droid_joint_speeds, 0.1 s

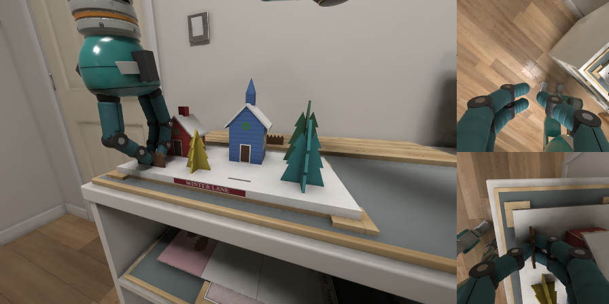R joints 126 32 -81 103 91 -89 131, 433 50 45, 13 -8 -99, 84 -52 16, 0, tips 0 -8 144, 12 7 146, -12 7 147. L joints 132 97 -75 114 -64 104 -33, 421 313 211, 0 0 -100, 12 -99 0, 9, tips 0 14 146, 12 -12 146, -12 -13 147. Torso joints 353. Base. Head -13 17. Camera 182 -20 119, 93 -21 -29, -22 -98 0

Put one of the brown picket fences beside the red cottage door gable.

[0.00, 0.00, 0.00, 0.00, 0.00, 0.00, 0.00, 0.99, 0.000, -0.021, 0.003, 0.000, 0.024, 0.003, 0.000, 0.024, 0.002, 0.00, 0.00, 0.00, 0.00, 0.00, 0.00, 0.00, 0.93, 0.000, 0.000, 0.000, 0.000, 0.000, 0.000, 0.000, 0.000, 0.000, 0.000, 0.000, 0.000, 0.00, 0.00, 0.00]
